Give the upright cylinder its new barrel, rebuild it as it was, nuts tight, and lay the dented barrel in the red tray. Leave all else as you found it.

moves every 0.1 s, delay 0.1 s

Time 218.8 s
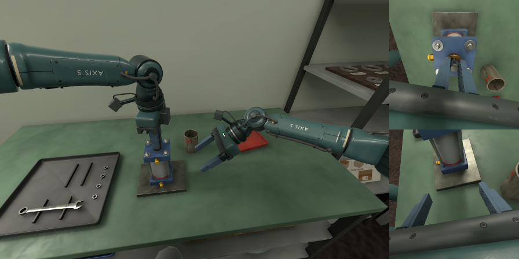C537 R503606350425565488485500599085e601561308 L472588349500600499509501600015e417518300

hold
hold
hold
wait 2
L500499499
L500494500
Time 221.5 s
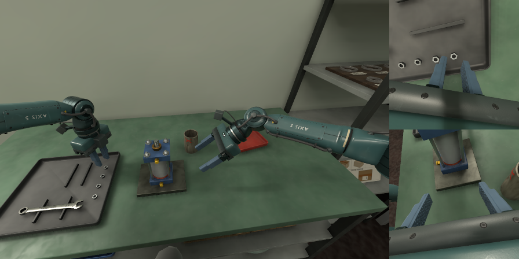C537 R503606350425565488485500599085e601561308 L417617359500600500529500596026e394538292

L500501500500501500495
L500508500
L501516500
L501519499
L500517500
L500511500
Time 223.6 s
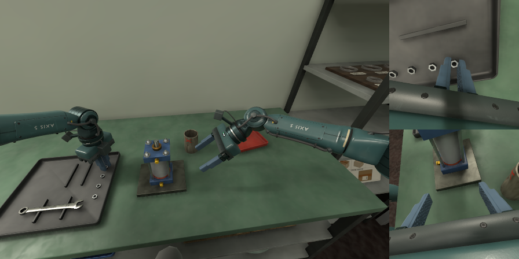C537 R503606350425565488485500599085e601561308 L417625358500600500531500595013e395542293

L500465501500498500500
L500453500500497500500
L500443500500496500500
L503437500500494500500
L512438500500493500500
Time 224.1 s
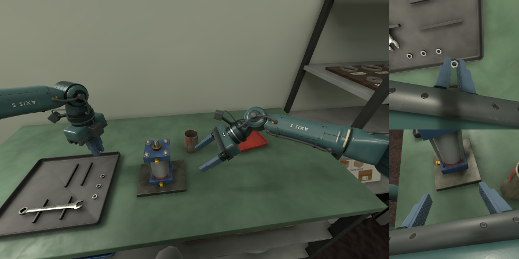C537 R503606350425565488485500599085e601561308 L417602359500600500526500597013e393533290

L522443499500492501500e511470500
L537455499499492501500e518473504
L549468498500492500500
L559484498500493500500
L562496497500493500500
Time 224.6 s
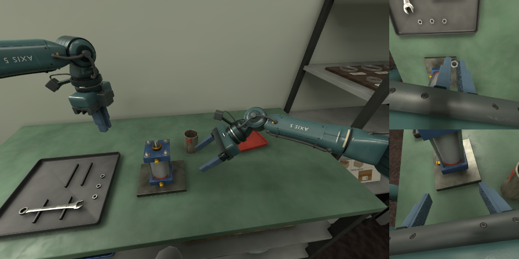C537 R503606350425565488485500599085e601561308 L432579358500600500513500599013e399519291

L565502497500493500500
L565505497500494500500
L561506497500494500500
L553505498500495499500
L541504498500496499500
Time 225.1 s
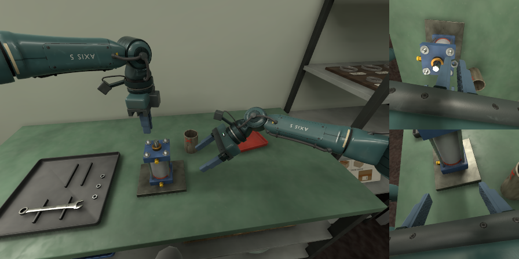C537 R503607350425565488485500599085e601561308 L467580356499600500500500600013e417517300

L526503499
L512501500501499500500
L504500500
L500500500
hold
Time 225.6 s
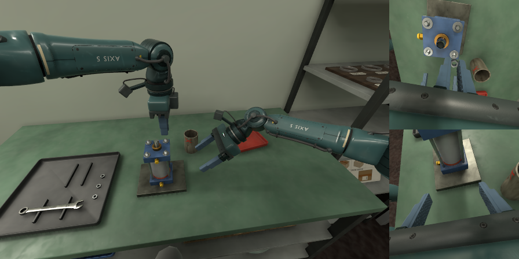C537 R503606350425565488485500599085e601561308 L477581356500600500497500600013e426518303

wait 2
L500506500
L501512500
L501515500
L500513500
L500511500
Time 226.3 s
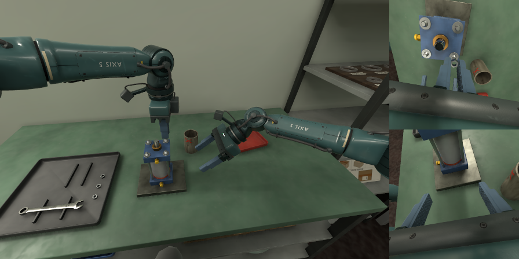C537 R503606350425565488485500599085e601561308 L477585356500600500497500600013e426519303

L500508500
L500507500
hold
hold
L500502501499514500500
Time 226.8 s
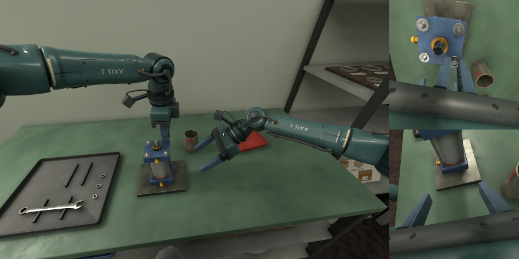C537 R503606350425565489485500599085e601561308 L477588356500600500497500600013e426521304

L500502500499530499500
L500502500499546499500e498504501
L500502500500556499500
L500502500500561500500
L500502501499562499500
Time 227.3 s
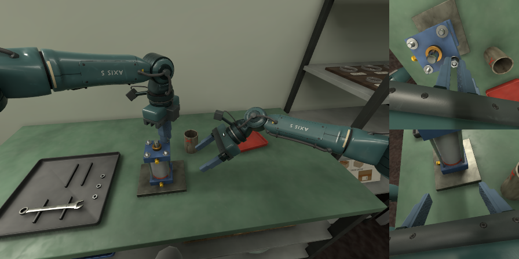C537 R503606350425565489485500599085e601561308 L477588356500600500544500590013e425522304

L500502501499563499500
L500502501499563499500
L500502501500564499500
L501502501500564499500
L501502501500562499500
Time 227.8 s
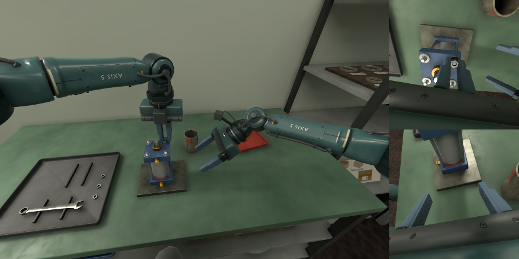C537 R503607350425565489485500599085e601561308 L477588356500600500599500488013e423527305

L501502501499563499500
L501502501499563499500
L501502501499563499500
L501502501499563499500e500502500
L501502501499563499500
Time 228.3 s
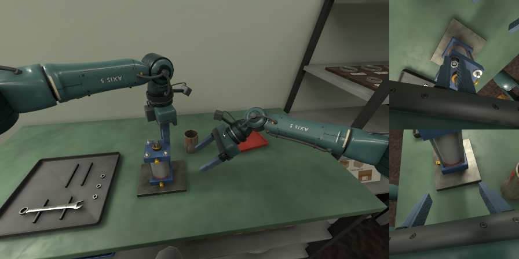C537 R503607350425565489485500599085e601561308 L477588356500600500533500406013e422530305

L502502501500563499500
L502502501499562499500
L502502501499563499500
L502502501499563499500
L502502501499563499500
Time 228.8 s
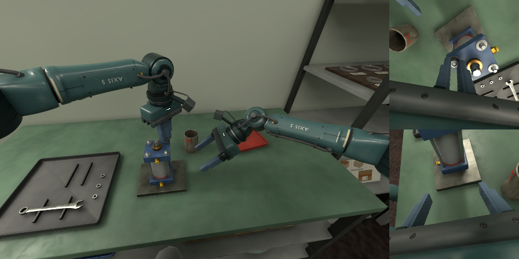C537 R503606350425565489485500599085e601561308 L477588356500600500430500429013e422532306

L502502501499563499500
L502501501499563499500
L502501501500559499500
L502501501500539499500
hold
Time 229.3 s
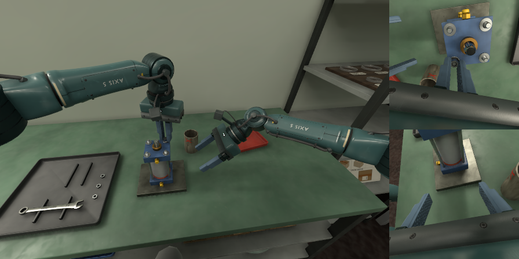C537 R503606350425565489485500599085e601561308 L477588356500600500405500531013e422535306

hold
hold
L500500500500500500500
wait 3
L501501501500484500510
L501501501501466500508
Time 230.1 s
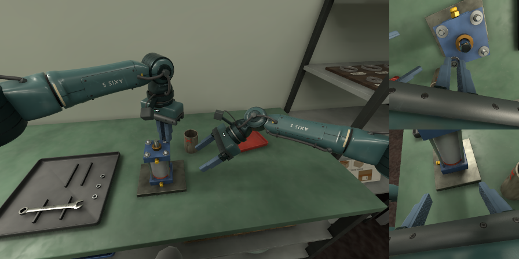C537 R503606350425565488485500599085e601561308 L477588356500600500410500543013e422535306

L501501501501451500500
L500500500501443500500
L499500500500439500500
L499500499500438500500
L499500500501437501500
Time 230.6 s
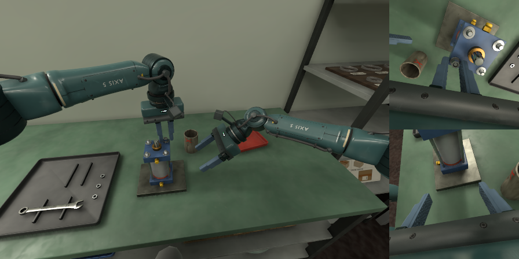C537 R503606350425565488485500599085e601561308 L477588356500600500408500461021e422534306

L499500499501438501500
L500500499501439500500e501493500
L500499500501438500500
L500499500501438500500
L500500499500438500500
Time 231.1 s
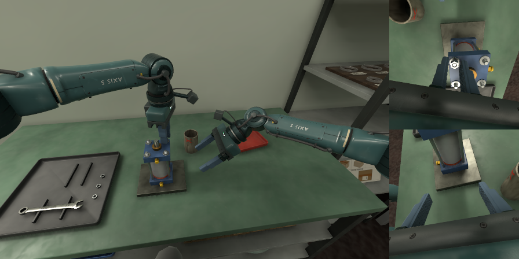C537 R503606350425565488485500599085e601561308 L477588356500600500496500400021e422532305

L500500500500438500500
L500500500501438501500
L500500500501438501500
L501500499500438500500e502492499
L500500500500438500500
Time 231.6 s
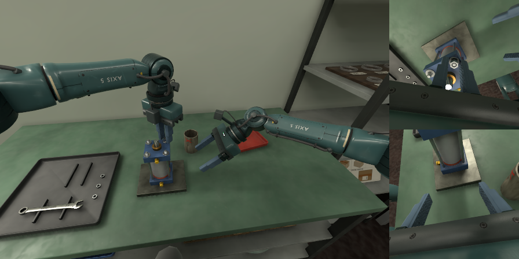C537 R503606350425565488485500599085e601561308 L477588356500600500588500453021e422530305

L500499500501438501500
L500500500501437501500
L501500500501437501500
L501500501500438500500
L500500501501438500500
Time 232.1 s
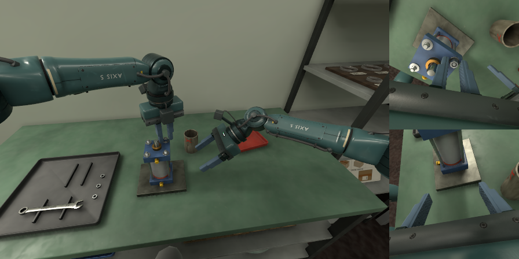C537 R503606350425565488485500599085e601561308 L477588356500600500580500559021e423526305

L499500500501438501500
L500500500500442501500e504491498
L500500500500462500500
hold
R500500500
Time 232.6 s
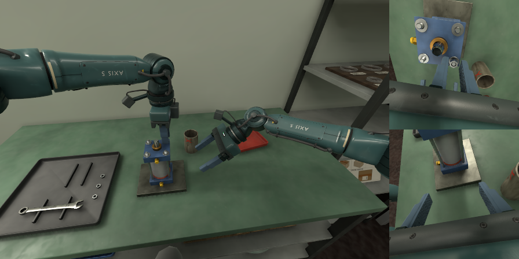C537 R503606350425565489485500599085e601561308 L477588356500600500495500600021e425522304

L500500500500500500500
hold
hold
L500500500500517500489
L500500500500535500500
L500500500499549499500
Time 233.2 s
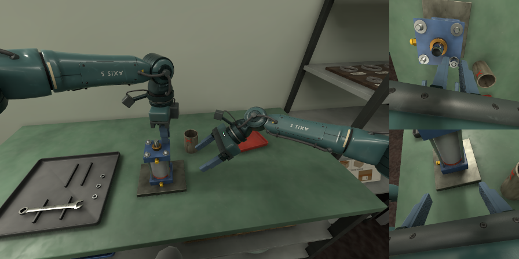C537 R503606350425565488485500599085e601561308 L477588356500600500509500600015e425523304

L500500501499557499500
L500500501500561499500
L501500501500562499500
L501500501500562500500
L501500501500562500500
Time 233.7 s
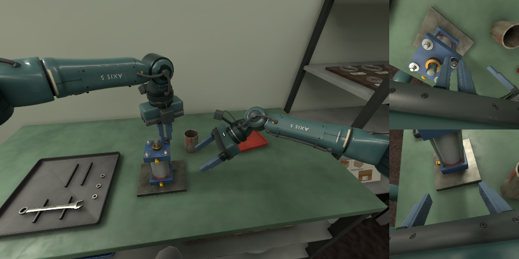C537 R503606350425565489485500599085e601561308 L477588356500600500591500542013e423527305

L501500501499562499500
L501500501499562499500
L501500501500562499500
L501500501500562499500e499502500
L501500501499562499500
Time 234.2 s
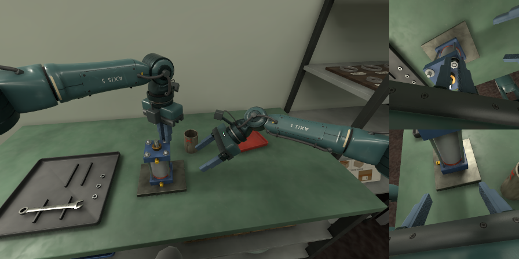C537 R503606350425565489485500599085e601561308 L477588356500600500577500437013e423530305

L501500501499563499500
L501500501500562499500
L501500501500562499500
L501500501499563499500
L501500501499562499500
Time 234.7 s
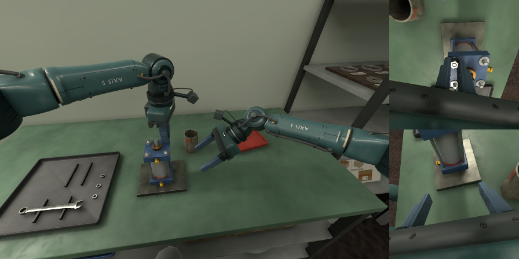C537 R503606350425565488485500599085e601561308 L477588356500600500477500403013e422532306

L501500501500562499500
L501500501500562499500
L501500501499562499500
L501500501499562499500
L501500501500562499500
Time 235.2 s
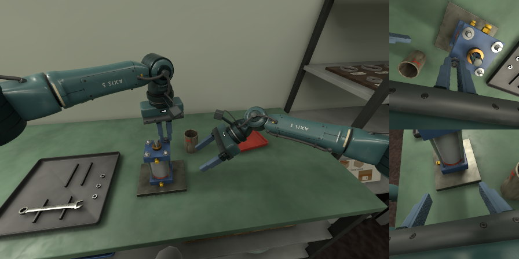C537 R503606350425565489485500599085e601561308 L477588356500600499402500479013e422535306

L501500501500558499500e500499500
L501500501500537500500
L501500501500515500500
hold
hold
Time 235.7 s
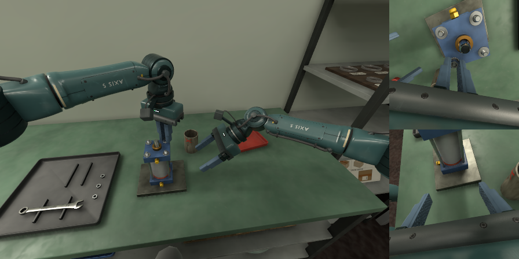C537 R503606350425565489485500599085e601561308 L477589356500600499410500545013e422535306

L501499501501483500510
L501499501501465500508
L501500501501451500500
L501501500501443500500
L500500499501439500500
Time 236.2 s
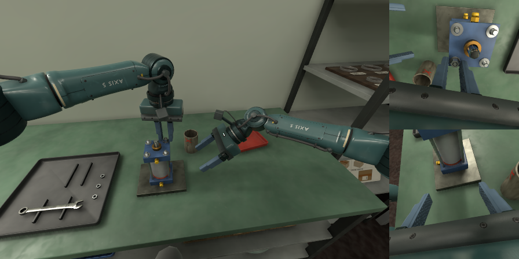C537 R503606350425565488485500599085e601561308 L477589356500600500400500493021e422535306

L500500499500439500500
L500500500500438500500
L500500501500437501500
L500500500501437501500e501493499
L500500500501438500500
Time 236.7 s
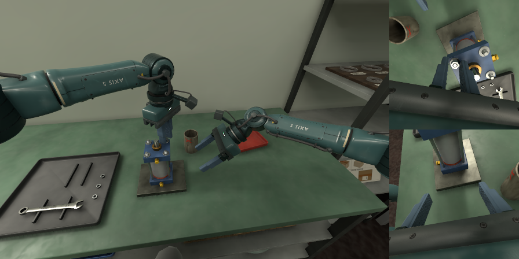C537 R503606350425565488485500599085e601561308 L477588356500600499463499407021e422534306

L500499500501438500500
L500500500500437500500
L500500500501438501500
L500500500501438501500
L500500500501438500500e501492499
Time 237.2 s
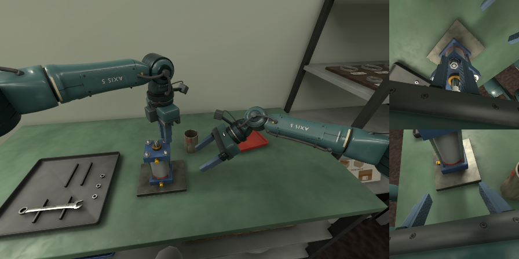C537 R503606350425565488485500599085e601561308 L477588356500600500568500426021e422531305

L500500500501438500500
L500500500500437501500
L501500500500438500500
L500500500501438500500
L499500499501438501500
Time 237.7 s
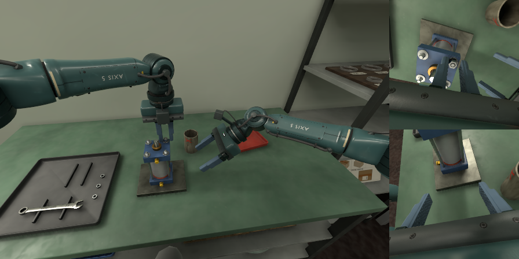C537 R503606350425565488485500599085e601561308 L477588356500600500596500529021e423528305

L499500500500438501500
L500500500500437500500
L500500500501438500500e502490498
L500500500501442501500
L500499500500462501500
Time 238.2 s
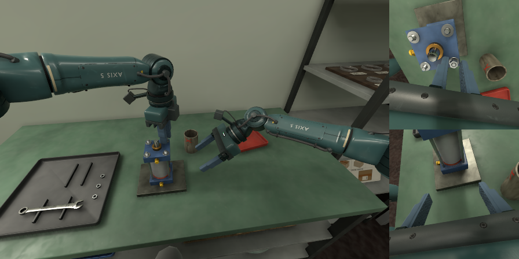C537 R503606350425565488485500599085e601561308 L477588356500600500516500599021e424524304

L500500500
L500500500500498500500
hold
hold
L500500500500517500489
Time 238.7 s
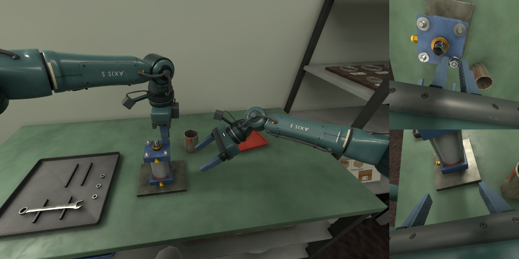C537 R503606350425565488485500599085e601561308 L477588356500600500494500600021e425523304

L500500500500534499500
L500501500499549499500
L500500501499557500500
L500500501500561500500
L500500501500562499500
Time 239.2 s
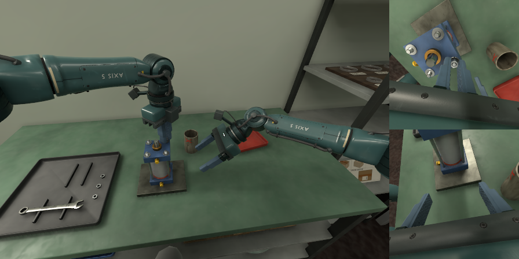C537 R503606350425565488485500599085e601561308 L477588356500600499563501577013e424525305

L501500501499563499500
L501500501499562499500
L501500501500561499500
L501500501500562499500
L501500501500563499500
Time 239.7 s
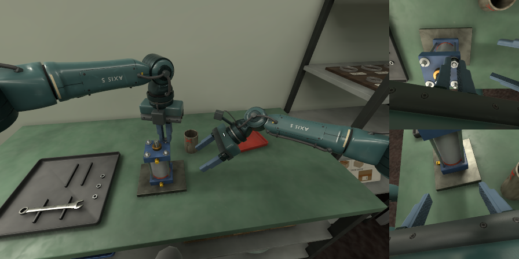C537 R503606350425565489485500599085e601561308 L477589356500600500597500477013e423529305

L501500501500563499500
L502500501499562499500e500502500
L502500501499562499500
L502500501499562499500
L502500501500562499500
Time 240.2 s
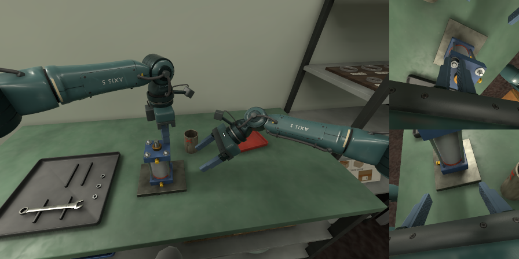C537 R503606350425565489485500599085e601561308 L477589356499600500521500402013e422531305

L502500501499562499500
L502500501499562499500
L502500501499563499500
L502500500499562498500
L502500500499562499500
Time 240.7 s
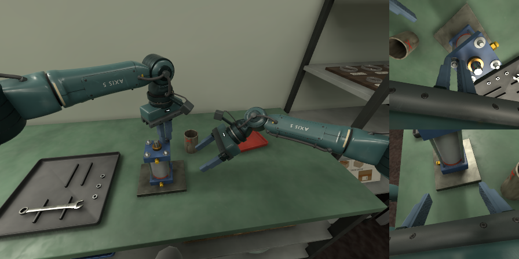C537 R503606350425565489485500599085e601561308 L477589356499600500428499430013e422534306

L502500500500562499500
L502500500500563499500
L502500500499558499500
L501500500499537499500
L501500500500515499500
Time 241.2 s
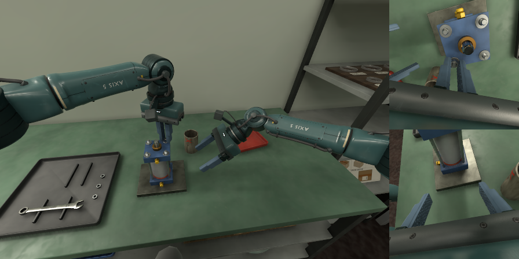C537 R503606350425565488485500599085e601561308 L477589356500600500408500540013e422536306

hold
L501500500500500500500
hold
L501500500500497500510
L501500500500483500508
L501500500500467500500e500495499
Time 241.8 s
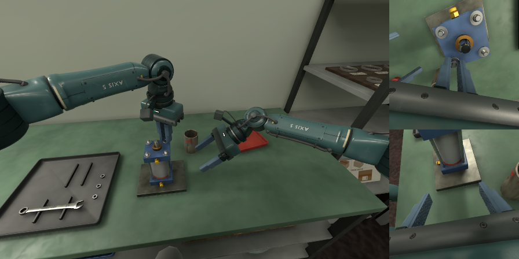C537 R503606350425565488485500599085e601561308 L477589356500600500410500544015e422536306

L500500500500452500500
L500500501501443501500
L500500500501439501500
L500500500501438500500
L499500500501438500500
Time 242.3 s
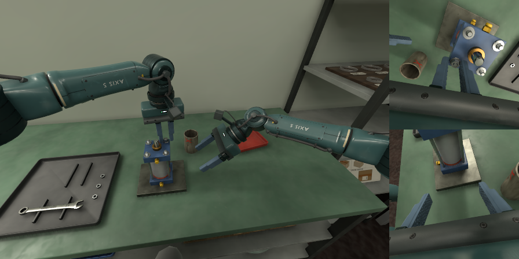C537 R503606350425565488485500599085e601561308 L477589356500600500408500461021e422534306

L499500500500438500500
L500500500500437500500
L500500500501437501500e501493499
L500500500501438501500
L500499500501439500500
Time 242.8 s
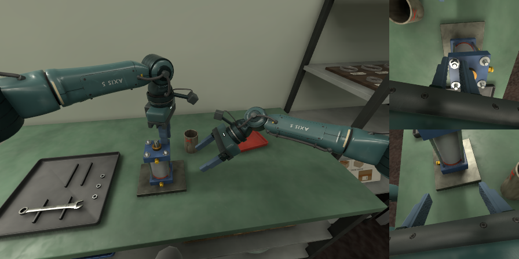C537 R503606350425565488485500599085e601561308 L477589356500600500496500400021e422532305

L500500500500437500500
L500500500500438500500
L501500500501438501500
L500500500501439501500e502492499
L500500500501438500500
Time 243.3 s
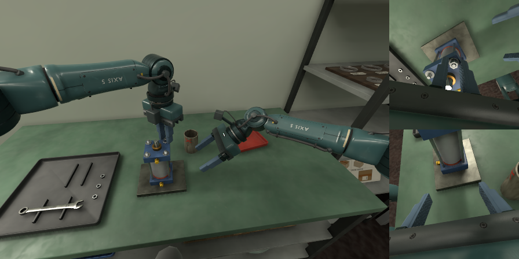C537 R503606350425565488485500599085e601561308 L477589356500600500582500443021e422530305

L500500500501437500500
L500500500500437500500
L500500500500438501500
L500500500500438501500
L500500500501439501500
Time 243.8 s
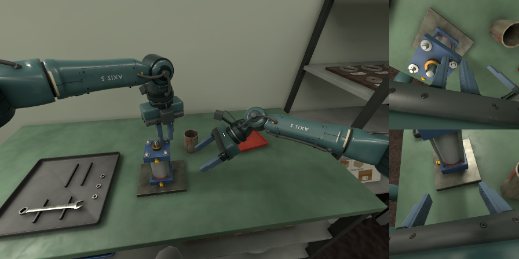C537 R503606350425565488485500599085e601561308 L477589356500600500581500559021e423527305

L500500500501438500500e503491499
L500500499501442500500
L500500500500463500500
L500500500500486500500
hold
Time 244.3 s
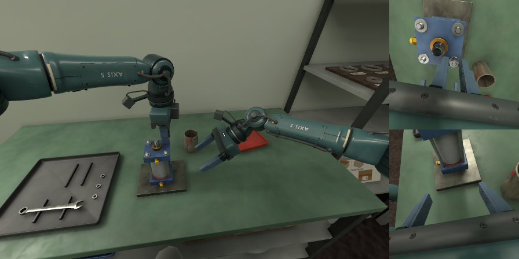C537 R503606350425565488485500599085e601561308 L477589356500600500496500600021e424523304

hold
L500500500500517500489
L500500500499535500500
L499500500499549500500
L500500501500557499500
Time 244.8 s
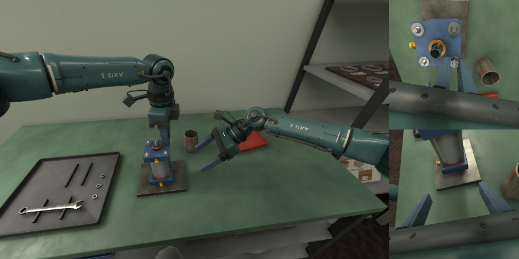C537 R503606350425565489485500599085e601561308 L477589356500600500518500598013e424524304

L500500501500561499500
L500500501500562500497
L500500502500561500497
L500500502499561499497
L501500502499562499500
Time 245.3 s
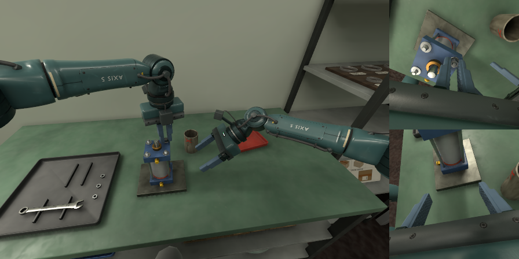C537 R503606350425565489485500599085e601561308 L477589356500600500595500531013e423528305

L501500502500563499500
L501500502500563499500e499502500
L501500502500563499497
L502500502500562498497
L502500502500563498497
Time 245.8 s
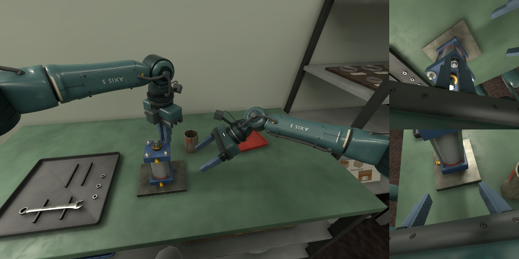C537 R503606350425565489485500599085e601561308 L477589356499600499569500428013e423531305

L502500501500562499500
L502500501500563499500
L502500501499562499497
L502500501499563499500
L502500500499563499500
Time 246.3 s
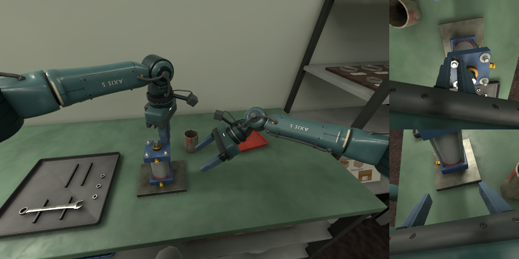C537 R503606350425565489485500599085e601561308 L477589356499600500465500406013e422533306

L502500500499562499500
L502500500499561499497
L502500500499561499497
L502500500499562499497
L502500500499559499500
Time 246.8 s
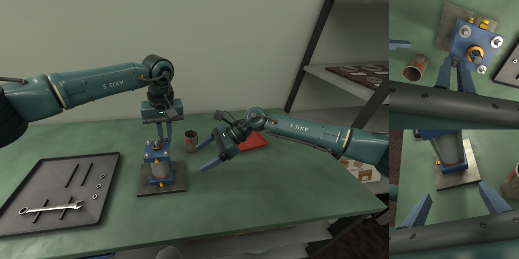C537 R503607350425565488485500599085e601561308 L477589356500600500400500490013e422536306

L501500500500538499500
L501500500500515499500
hold
hold
L501500500500484500508e500495499
